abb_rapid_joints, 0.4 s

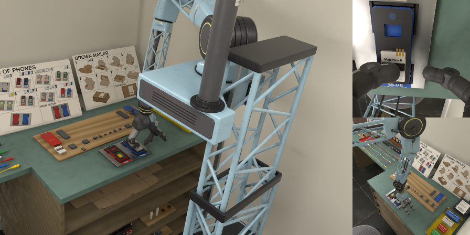R joints 27 79 10 111 43 -12 24, 507 -130 31, 0 3 -100, -2 -100 -3, 30, tips 0 -28 157, 30 122 160, 0 26 160, -30 124 157. Torso joints 849. Camera -553 894 1022, 57 -67 -49, -70 -70 13
MoveAbsJ [27.5,78.9,9.9,111.0,42.9,-12.4,23.5], vmax, fine, tool0;
g_MoveTo 30.4;
Set_thumb [0.0,-27.7,156.8];
Set_index [30.3,121.8,159.6];
Set_middle [0.0,26.0,160.2];
Set_ring [-30.3,124.0,157.4];
Set_torso [848.8];

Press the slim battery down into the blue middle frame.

MoveAbsJ [27.4,80.1,9.9,109.9,42.7,-12.6,23.6], vmax, fine, tool0;
g_MoveTo 31.5;
Set_thumb [0.0,-29.0,157.9];
Set_index [30.3,125.8,155.7];
Set_middle [0.0,25.9,160.1];
Set_ring [-30.3,124.3,157.1];
